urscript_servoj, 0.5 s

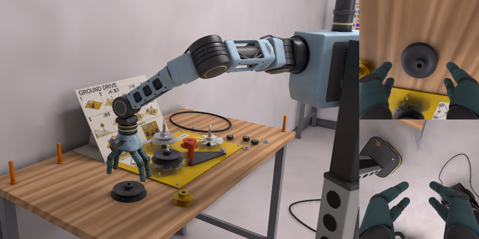R joints 92 92 -104 120 84 -80 70, 365 -389 166, 0 0 -100, 76 -65 0, 39, tips 19 -28 131, 19 28 131, -19 28 131, -19 -28 131. L joints 68 109 -106 79 -74 56 6, 204 674 79, 0 0 -100, 75 66 0, 106, tips 19 61 131, 19 -61 131, -19 -61 131, -19 61 131. Torso joints 780. Base. Camera -865 1004 608, 86 -41 -30, -42 -91 2
servoj([1.6116, 1.6005, -1.8157, 2.0996, 1.4666, -1.3961, 1.2222]) # right
rq_move(165) # right
set_thumb([0.019, -0.028, 0.131]) # right
set_index([0.019, 0.028, 0.131]) # right
set_middle([-0.019, 0.028, 0.131]) # right
set_ring([-0.019, -0.028, 0.131]) # right
servoj([1.1839, 1.8977, -1.8467, 1.3853, -1.2835, 0.9705, 0.0979]) # left
rq_move(14) # left
set_thumb([0.019, 0.061, 0.131]) # left
set_index([0.019, -0.061, 0.131]) # left
set_middle([-0.019, -0.061, 0.131]) # left
set_ring([-0.019, 0.061, 0.131]) # left
set_torso([0.780])
set_base([0.000, 0.000, 0.0000])

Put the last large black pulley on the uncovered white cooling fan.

servoj([1.6114, 1.5995, -1.8158, 2.0994, 1.4662, -1.3965, 1.2231]) # right
servoj([1.1812, 1.8703, -1.8887, 1.3614, -1.2661, 0.9273, 0.0898]) # left
